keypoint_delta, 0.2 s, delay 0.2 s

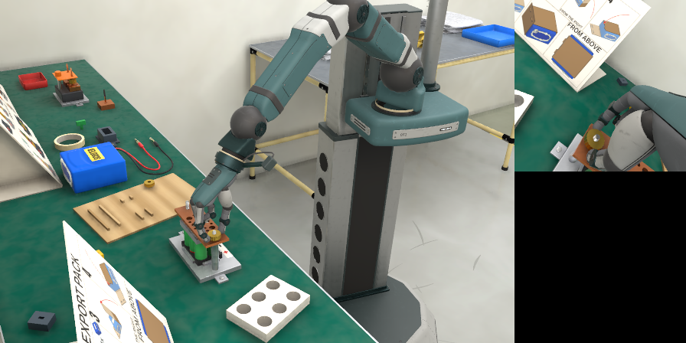R -83 671 964, 9 99 -14, -84 0 -54, 13, tips 8 28 123, 18 67 125, 7 44 64. Base. Camera 776, 0 48 88, 100 -1 0

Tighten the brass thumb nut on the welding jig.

R499500501508500504492500494t506492501i497506500m500499509 B500500500
